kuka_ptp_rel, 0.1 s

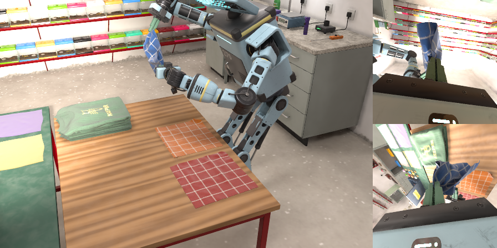R joints 136 34 -74 106 83 -85 -20, 535 -82 1219, 59 27 -76, -79 1 -61, 3. L joints 80 41 -45 93 133 -56 -68, 544 89 1079, 2 -99 -10, 100 1 9, 2. Torso joints 417. Base. Camera 999 1635 1693, -30 -81 -50, -93 36 -2

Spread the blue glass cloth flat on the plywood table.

R: PTP_REL {A1 -1.03, A2 0.85, A3 0.45, A4 -0.03, A5 1.07, A6 0.73, A7 -0.89}
R: GRIP(0.0)
L: PTP_REL {A1 2.08, A2 0.76, A3 -0.68, A4 0.41, A5 -1.64, A6 -0.85, A7 1.70}
L: GRIP(0.0)
